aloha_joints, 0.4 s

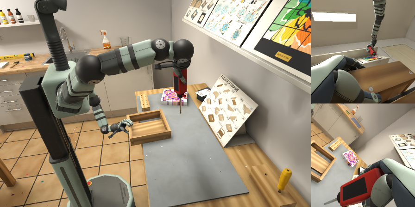R joints 153 43 19 63 17 -82 -93, 516 -350 473, 7 14 -99, 34 93 15, 26, tips -16 18 97, 17 52 103, 7 61 105, -11 60 102. L joints 13 17 87 61 -75 -53 -113, 322 -38 41, 48 -87 -6, -9 2 -100, 55, tips 13 -2 104, 17 -71 105, 2 -68 106, -10 -68 103. Torso joints 832. Base. Camera 224 -1018 816, 24 82 -53, 95 -32 -7
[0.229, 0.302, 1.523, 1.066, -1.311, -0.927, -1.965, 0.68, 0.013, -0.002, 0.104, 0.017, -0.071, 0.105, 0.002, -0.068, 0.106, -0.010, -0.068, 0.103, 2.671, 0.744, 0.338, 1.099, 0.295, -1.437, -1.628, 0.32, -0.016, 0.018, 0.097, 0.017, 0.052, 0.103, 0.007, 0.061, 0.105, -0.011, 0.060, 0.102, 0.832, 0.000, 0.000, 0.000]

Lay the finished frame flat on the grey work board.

[0.231, 0.302, 1.524, 1.066, -1.307, -0.932, -1.956, 0.87, 0.013, 0.004, 0.104, 0.017, -0.081, 0.105, 0.003, -0.082, 0.105, -0.010, -0.082, 0.102, 2.672, 0.743, 0.339, 1.098, 0.295, -1.438, -1.628, 0.13, 0.012, 0.065, 0.077, 0.017, 0.030, 0.092, 0.005, 0.046, 0.100, -0.010, 0.051, 0.100, 0.832, 0.000, 0.000, 0.000]
